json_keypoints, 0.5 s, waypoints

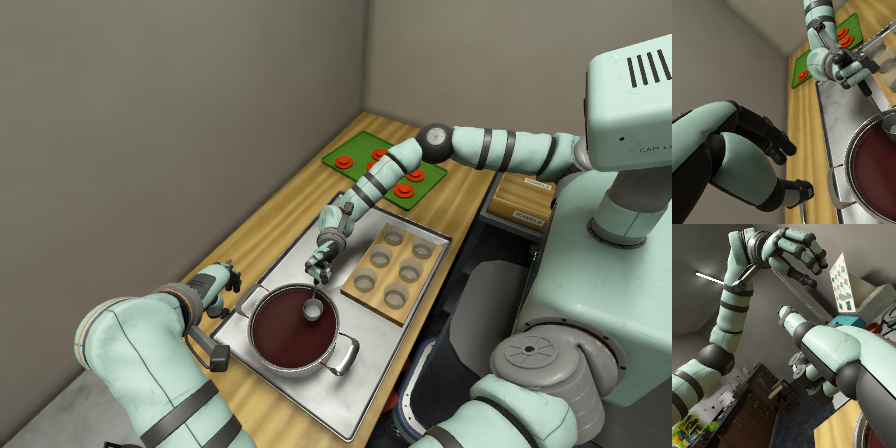R 409 216 247, -87 47 13, 48 87 12, 0, tips 54 80 67, 19 38 47, 4 38 45. L 521 359 308, 11 -14 -98, -37 91 -17, 27, tips 12 -19 105, 17 -58 105, 4 -59 105. Base. Camera 238 466 772, 36 -54 -76, -84 -54 -2
{"right": {"points": [513.9, 159.9, 231.0, 404.2, 207.4, 245.6, 413.8, 224.7, 248.0], "thumb": [54.2, 79.9, 66.7], "index": [19.2, 38.2, 47.1], "middle": [4.4, 37.6, 44.8]}, "left": {"points": [508.1, 375.9, 426.1, 512.0, 379.8, 304.0, 529.4, 337.4, 312.0], "thumb": [12.4, -19.5, 104.8], "index": [17.5, -58.5, 105.4], "middle": [3.6, -58.8, 105.1]}, "base": [0.0, 0.0, 0.000]}

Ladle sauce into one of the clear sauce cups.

{"right": {"points": [513.4, 167.3, 165.7, 402.8, 212.5, 180.8, 412.1, 230.1, 183.2], "thumb": [54.1, 79.9, 66.8], "index": [18.9, 40.2, 47.1], "middle": [4.4, 39.4, 44.1]}, "left": {"points": [508.0, 375.2, 426.2, 512.0, 379.0, 304.1, 529.3, 336.9, 312.1], "thumb": [12.4, -19.6, 104.8], "index": [16.8, -58.4, 105.2], "middle": [3.6, -58.9, 105.1]}}
